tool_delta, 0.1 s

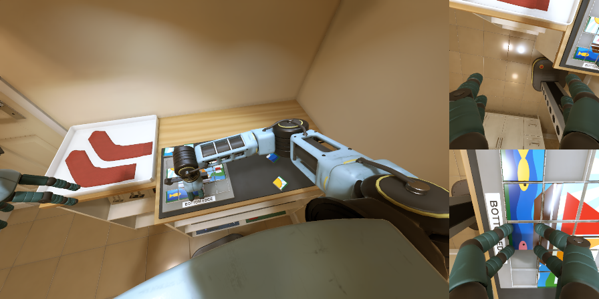R -111 587 217, 0 100 0, -21 0 98, 29, tips 19 -23 130, 19 22 130, -19 22 130, -19 -23 130. L -420 349 94, 0 100 0, 93 0 37, 112, tips 19 66 131, 19 -66 131, -19 -66 131, -19 66 131. Base. Camera 631, 0 82 58, 100 0 0

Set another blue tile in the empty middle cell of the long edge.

R500500500500500500485t500505499i500492498m500492498r500508498 L500500500 B500500500
